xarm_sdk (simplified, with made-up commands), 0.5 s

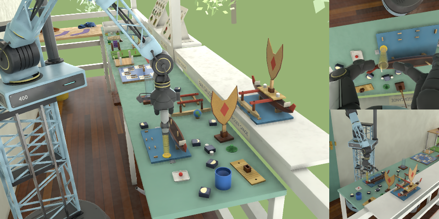R 585 322 142, -1 0 -100, -75 66 0, 44, tips 0 -35 158, 30 124 157, 0 32 160, -30 124 157. Camera 1463 -458 781, -67 60 -43, 69 73 -6
arm.set_servo_cartesian([585.3, 321.5, 141.7, 179.8, -0.3, -131.6])
arm.set_gripper_position(246)
arm.move_thumb(0.0, -34.9, 158.2)
arm.move_index(30.3, 124.1, 157.0)
arm.move_middle(0.0, 32.4, 160.2)
arm.move_ring(-30.3, 124.1, 157.0)

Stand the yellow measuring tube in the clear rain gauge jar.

arm.set_servo_cartesian([585.1, 321.3, 137.0, 179.9, -0.2, -131.5])
arm.set_gripper_position(224)
arm.move_thumb(0.0, -30.9, 158.2)
arm.move_index(30.3, 124.0, 156.9)
arm.move_middle(0.0, 30.4, 160.2)
arm.move_ring(-30.3, 124.0, 156.9)
